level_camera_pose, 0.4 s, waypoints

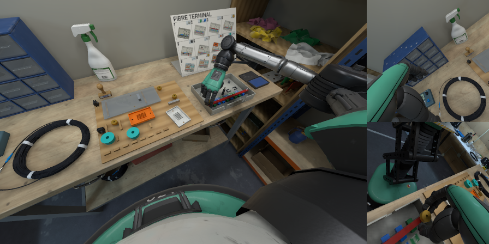R 138 407 409, -1 100 0, -53 0 -85, 26, tips 15 26 124, 24 67 125, 6 68 125, -10 41 66, -22 39 59. L -462 62 133, 1 100 0, 45 0 -89, 96, tips 15 12 123, 21 -106 124, 4 -106 125, -13 -107 122, -28 -104 102. Base. Head -18 52. Camera 1364, 1 82 57, 100 -2 0
R534602352499600500447500415026t500500500i500500500m500500500r500500500l500500500 L384516283501600500545500411096t500500500i500500500m500500500r500500500l500500500 B500500500 E500500

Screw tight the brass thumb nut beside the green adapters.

R534602352500600500403500475016t500507499i499494499m500495500 L384516283500600501545501411096
